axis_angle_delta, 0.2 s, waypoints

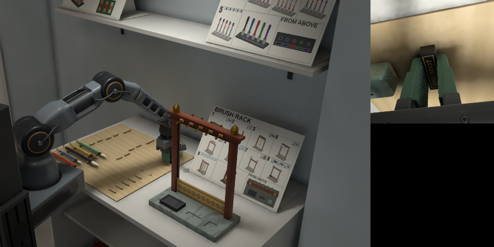R 566 -252 24, 0 0 -100, -96 27 0, 15. Base. Camera -915 -1003 986, 82 37 -43, 42 -91 2

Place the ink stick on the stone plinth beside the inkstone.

position: -0.4 0.0 1.2; rotation: 0.29 -0.96 0.00 0.2; gripper: 0.0
base: 0.0 0.0 0.0
